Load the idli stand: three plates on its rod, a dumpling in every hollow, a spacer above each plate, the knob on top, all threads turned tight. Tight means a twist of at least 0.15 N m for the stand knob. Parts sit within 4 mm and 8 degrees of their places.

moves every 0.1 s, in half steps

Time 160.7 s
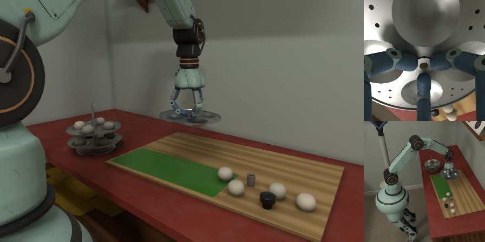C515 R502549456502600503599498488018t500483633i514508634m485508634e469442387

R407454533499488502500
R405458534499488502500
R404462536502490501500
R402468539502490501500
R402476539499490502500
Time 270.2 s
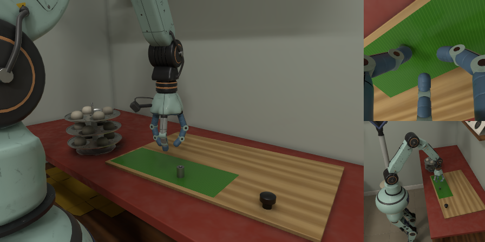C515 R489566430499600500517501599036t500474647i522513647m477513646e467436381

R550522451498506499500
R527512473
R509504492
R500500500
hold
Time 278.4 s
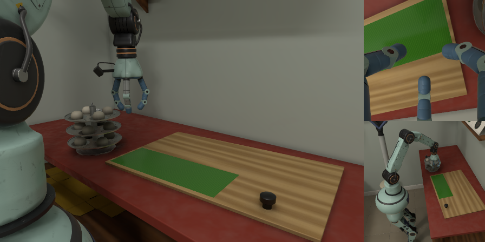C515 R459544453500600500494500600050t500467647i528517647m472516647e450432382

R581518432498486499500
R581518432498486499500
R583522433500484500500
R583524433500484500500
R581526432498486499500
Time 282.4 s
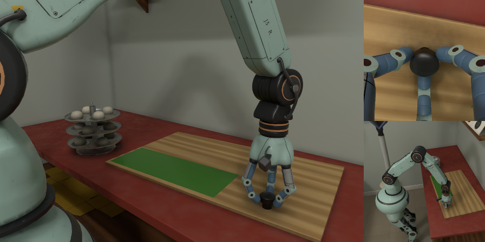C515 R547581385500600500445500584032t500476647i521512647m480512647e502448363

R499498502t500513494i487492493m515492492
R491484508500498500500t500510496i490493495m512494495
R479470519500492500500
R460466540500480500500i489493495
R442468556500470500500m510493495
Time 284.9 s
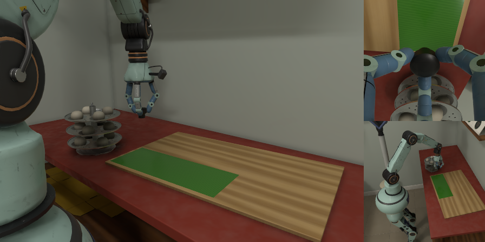C515 R463546461501600500413501450030t500477646i521512646m481511646e453436388

R430478561502462501500
R427478562502464501500
R428480560500464500500
R427480562500464500500
R427480562502464501500
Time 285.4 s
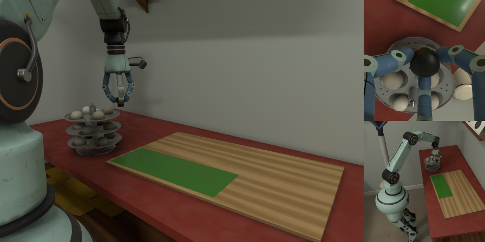C515 R443540478501600500436501423030t500477646i521512646m481511646e444443396

R428480563502464501500
R428480563502464501500
R428482563499464502500
R437488555500470500500
R449496544502478501500
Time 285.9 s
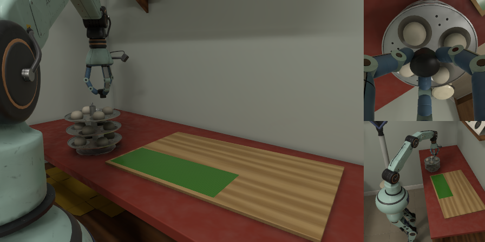C515 R424535493501600500463500407030t500477646i521512646m481511646e434457407

R471498523502488501500
hold
hold
hold
R481500482
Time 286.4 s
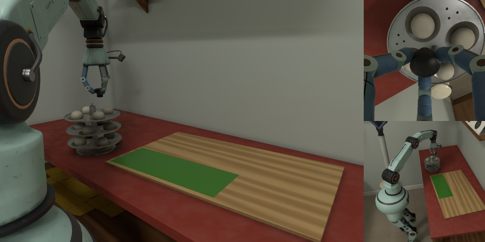C515 R421535494500600501466501406030t500477646i521512646m481511646e432461409

R466502465497500500500
R468510466
R482524481
R493526492
R498520499
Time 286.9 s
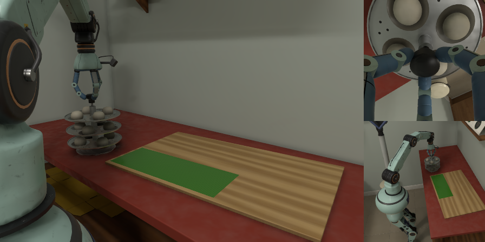C515 R415540488500600499466499406030t500477646i521512646m481512646e429456405

R500512500
Rt500512495i484491493m514490493
Rt500510496i486493494m511491495
Rt500508497i489494496m509493496
Rt500510496i487493494m511492494
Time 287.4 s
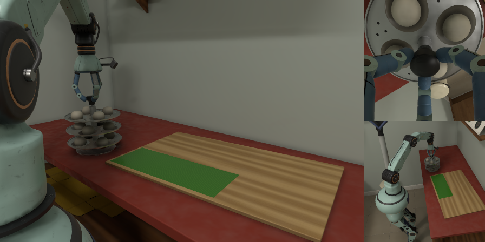C515 R416541488500600499466499406030t500477646i521513646m481511646e430456406

R500502503i487492494m512492494
R502504501502500501500
R502504501t500509497i488492495m511492495
R500504503502508501500
R500504503500544500500t500508497i489492495m510492495
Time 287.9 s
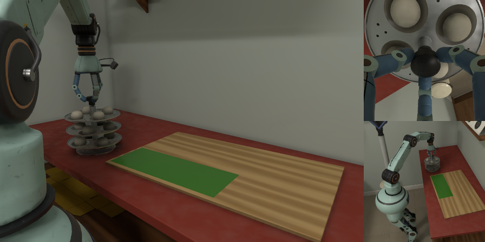C515 R416541488499600500460500408030t500478646i521513646m481512646e430456406

R500504503500582500500
R500504503500600500500i489493495
R500504500500604500500
R499504502500604500500
R499504502500604500500
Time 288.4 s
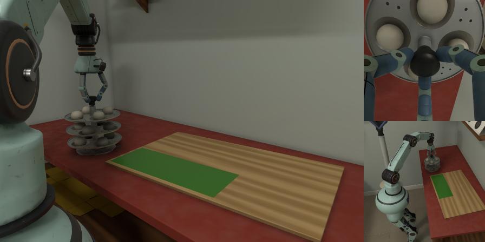C515 R416541488499600501403500477030t500477646i521512646m481511646e430456405

R499504502500606500500m508493496
R499504502500604500500
R499504502500604500500
R499502502500606500500
R499502502500604500500i489495496
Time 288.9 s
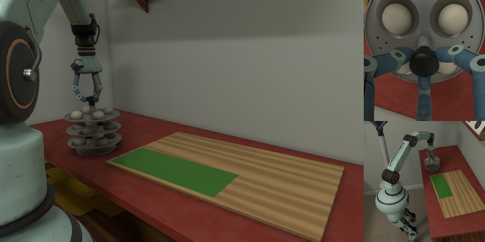C515 R416541488500600501427500568031t500476646i521511646m481511646e430456405

R499504502500604500500
R499502502500604500500
R499502502500604500500m509495496
R499502502500604500500
R499502502500606500500
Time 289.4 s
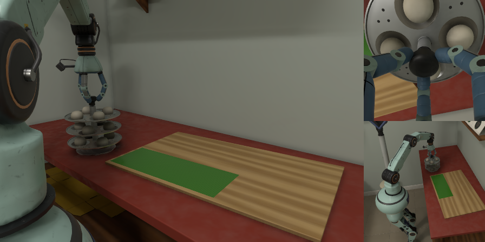C515 R416542488500600500516500599031t500476646i520512646m480510646e430456406

R497502503500604500500
R497502503501604498500
R499502502501604498500i492494496m511495496
R499502502503604500500
R499502504502606501500
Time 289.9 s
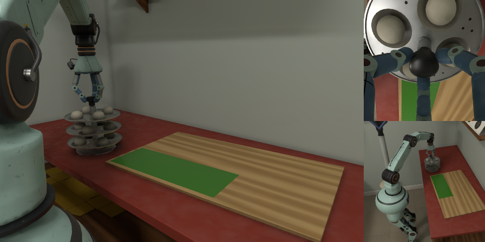C515 R416542488500600500591500542031t500476646i519512645m479511646e430456406

R499502504500604500500
R499502504500604500500
R497502503501604498500
R500502503501606498500i493492496m512495495
R500502503501606498500
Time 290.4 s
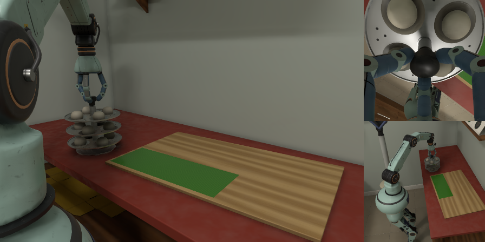C515 R416542488500600499586500448031t500477646i520513646m480512646e430456406

R500502503501604498500
R500502503500598500500
R500502503500560500500
R500502503500522500500i490492495m510492495
hold
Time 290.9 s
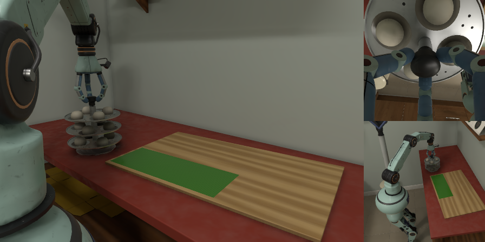C515 R416542488500600499545500411031t500478646i521513646m481513646e430456406

hold
Rt500504499i495496498m505496498
Rt500501500i500500501m500501500
Rt500498500i502501500m498501500
Rt500496500i504502500m497502500
Rt500496500m497501500
Rm498501500
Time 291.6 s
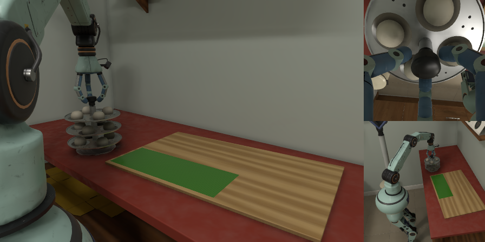C515 R416542488500600500545500411039t500473646i525515646m477515646e430456406

Ri500499500
Rt500498500i500499500m498500500
R500500500500476500500t500498500
R500500500500434500500t500498500i501500500
R500500500500404500500
R500500500500394500500
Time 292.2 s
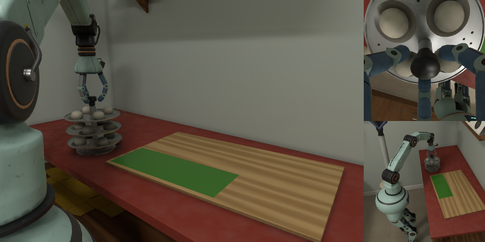C515 R416542488500600500578500437042t500471646i525514646m475515646e430456406

R500500500500392500500
R500500500500392500500
R500500500499392502500
R500500500499392502500
R502500501500394500500
